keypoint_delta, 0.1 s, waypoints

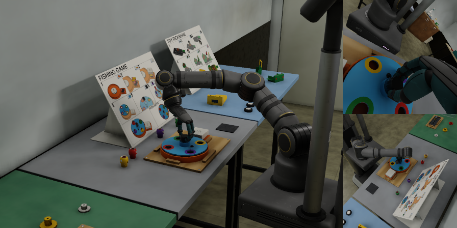R 48 690 1556, 0 100 1, 60 0 -80, 25, tips 12 20 104, 21 57 105, 5 58 105. Base. Camera 761, 0 36 93, 100 0 0

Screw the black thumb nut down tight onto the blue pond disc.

R501501501533499492464499505t503517495i498490498m500493498 B500499500
